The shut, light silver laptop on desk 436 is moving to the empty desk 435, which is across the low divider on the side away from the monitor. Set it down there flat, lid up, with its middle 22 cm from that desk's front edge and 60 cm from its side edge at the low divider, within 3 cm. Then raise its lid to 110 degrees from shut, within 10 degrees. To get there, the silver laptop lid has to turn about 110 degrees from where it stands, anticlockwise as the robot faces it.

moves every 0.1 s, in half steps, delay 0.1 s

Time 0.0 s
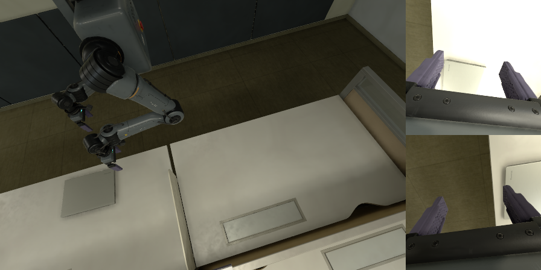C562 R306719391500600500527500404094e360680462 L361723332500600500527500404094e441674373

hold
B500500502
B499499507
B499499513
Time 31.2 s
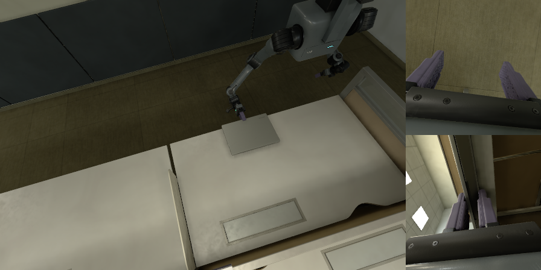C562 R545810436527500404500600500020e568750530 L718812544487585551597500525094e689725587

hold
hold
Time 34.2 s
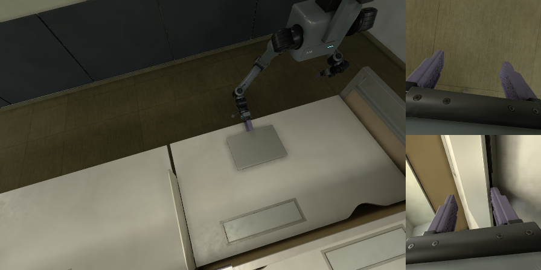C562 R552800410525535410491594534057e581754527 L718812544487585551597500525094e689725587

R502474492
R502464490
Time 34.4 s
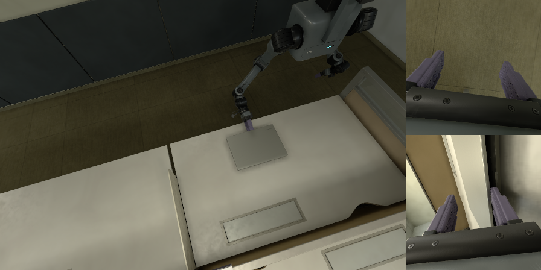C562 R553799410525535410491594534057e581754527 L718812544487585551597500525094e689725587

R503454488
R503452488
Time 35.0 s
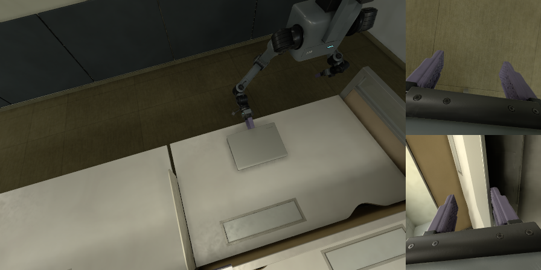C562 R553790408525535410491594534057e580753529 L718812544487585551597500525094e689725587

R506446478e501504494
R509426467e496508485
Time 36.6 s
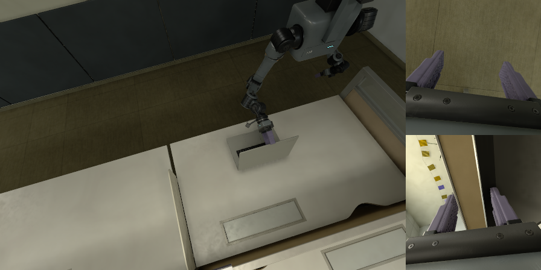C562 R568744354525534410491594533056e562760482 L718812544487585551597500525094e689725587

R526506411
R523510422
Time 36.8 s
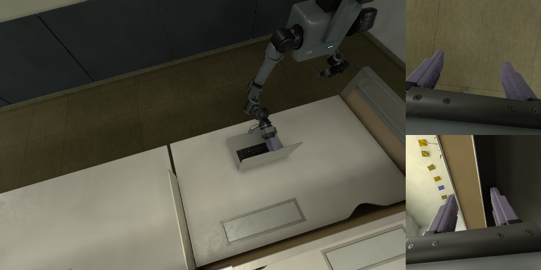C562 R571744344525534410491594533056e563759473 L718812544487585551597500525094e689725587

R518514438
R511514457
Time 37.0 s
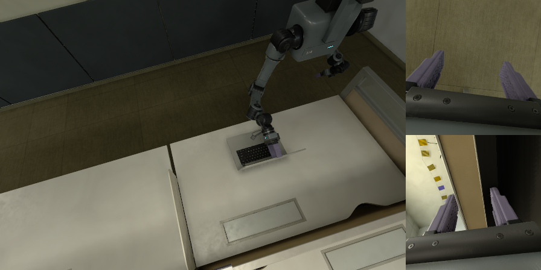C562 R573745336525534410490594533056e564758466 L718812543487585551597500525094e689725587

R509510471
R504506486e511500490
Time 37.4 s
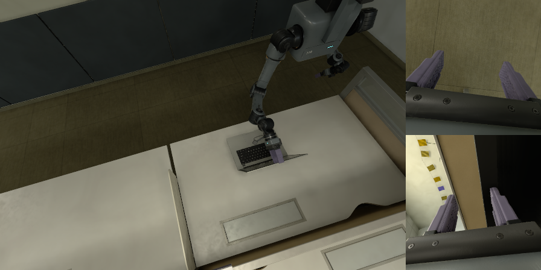C562 R574747331525534410491594533056e566757462 L718812543487585551597500525094e689725587

hold
R493496519
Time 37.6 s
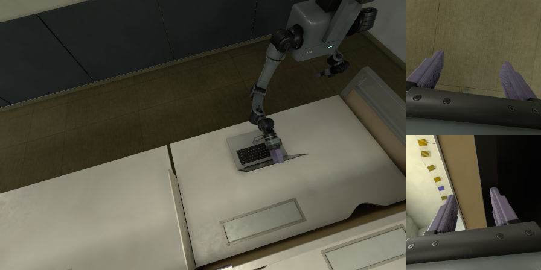C562 R575747331525534409491594533056e566757462 L718812543487585551597500525094e689725587

R486492544
R480490572
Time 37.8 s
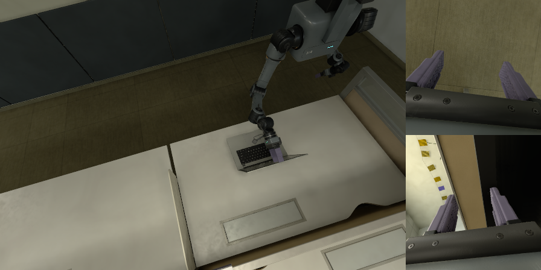C562 R574747334525534409491594533056e566758463 L718812543487585551597500525094e689725587

R475488592e488510569
R472486599e487508576
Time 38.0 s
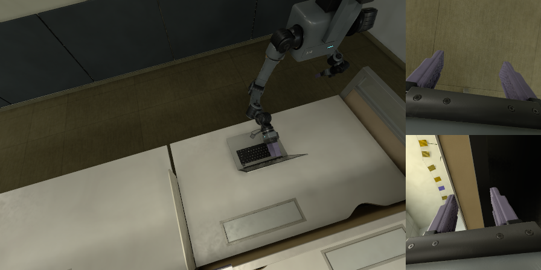C562 R571745342525534409490594533056e564759469 L718812543487585551597500525094e689725587

R472484597e484504577
R476488586e484500568
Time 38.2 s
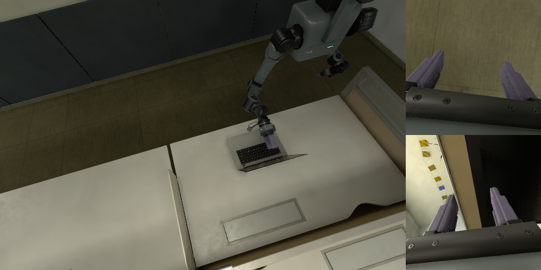C562 R569744351525534409491594533056e563760477 L718812543487585551597500525094e689725587

R481490569
R491494538
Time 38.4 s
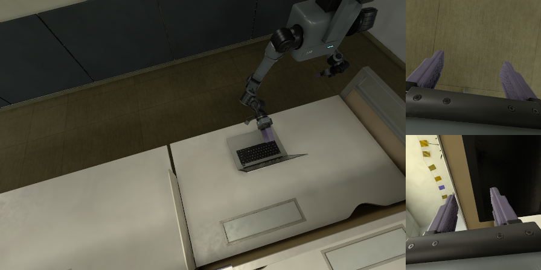C562 R565743363525534409490594533056e561760485 L718812544487585551597500525094e689725587

R497498512
hold
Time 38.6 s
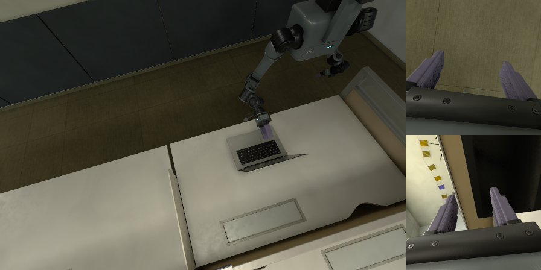C562 R565742366525534409491594533056e560760489 L718812544487585551597500525094e689725587

hold
hold
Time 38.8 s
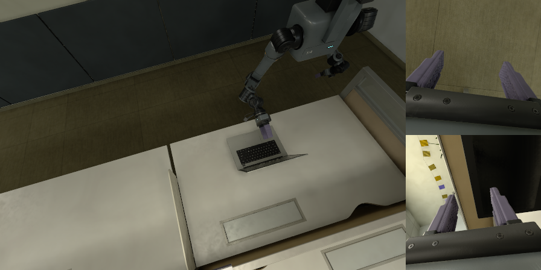C562 R565742366525534409491594533056e560760489 L718812543487585551597500525094e689725587

hold
hold
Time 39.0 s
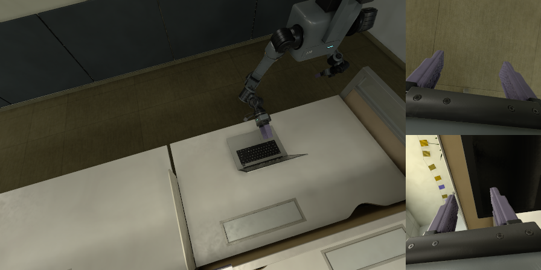C562 R565742366525534409491594533056e560760489 L718812543487585551597500525094e689725587

hold
hold
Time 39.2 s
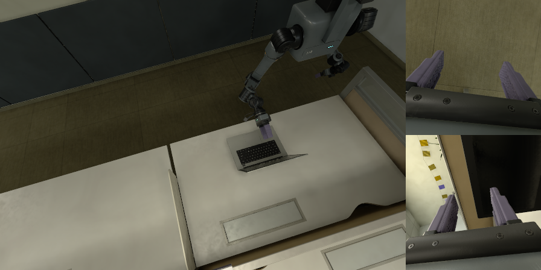C562 R565742366525534409491594533056e560760489 L718812543487585551597500525094e689725587

hold
hold
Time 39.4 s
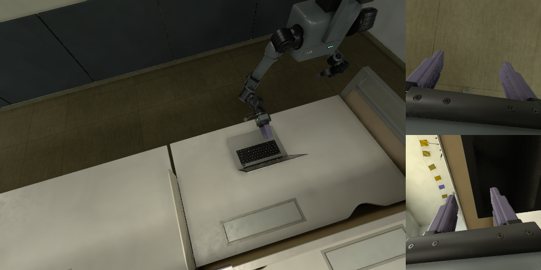C562 R565742366525534409491594533056e560760489 L718812543487585551597500525094e689725587

hold
hold
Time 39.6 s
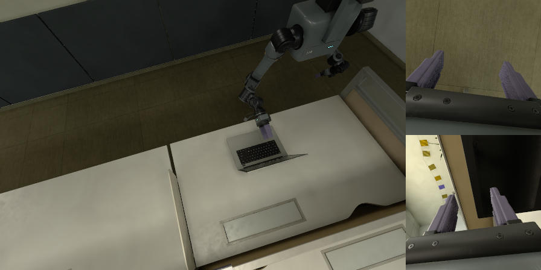C562 R565742366525534409491594533056e560760489 L718812543487585551597500525094e689725587

done
